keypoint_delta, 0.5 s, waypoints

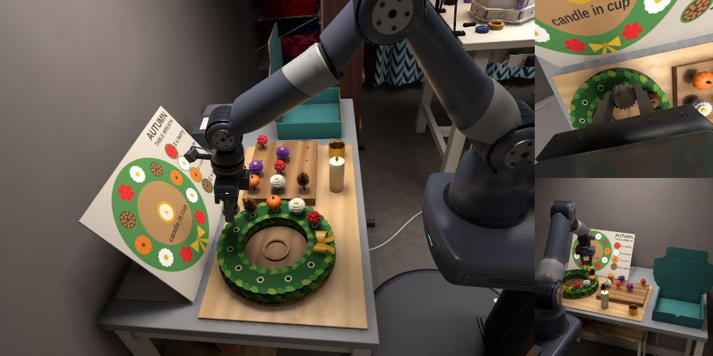R -152 572 581, -13 99 1, 4 -1 100, 38. Base. Camera 695, -7 64 76, 99 12 0

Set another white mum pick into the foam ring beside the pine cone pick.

R501537500501499509500499490 B500500500
